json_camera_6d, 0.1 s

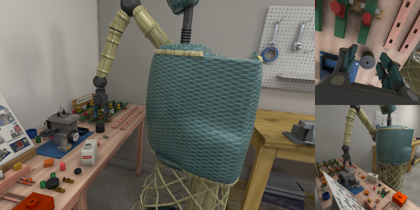R -383 70 1137, -7 95 30, 98 13 -17, 63. Base. Camera 529, 7 -95 -29
{"arm": {"position": [-0.383, 0.070, 1.137], "rotation": [0.197, -0.285, 0.938, 0.978, 0.128, -0.166], "gripper": 0.063}, "base": [0.000, 0.000, 0.000]}

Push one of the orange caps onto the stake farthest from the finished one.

{"arm": {"position": [-0.382, 0.073, 1.131], "rotation": [0.197, -0.284, 0.938, 0.978, 0.128, -0.167], "gripper": 0.069}, "base": [0.000, 0.000, 0.000]}
